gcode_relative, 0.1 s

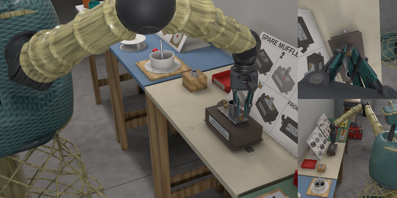R 669 -429 132, 1 0 -100, -86 50 0, 17. Base. Camera 44 -1319 812, 28 82 -50, 93 -37 -7

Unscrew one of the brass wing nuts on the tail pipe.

G91 G1 X-1.5 Y1.5 Z-0.1 A0.0 B0.0 C-11.7 S17.0
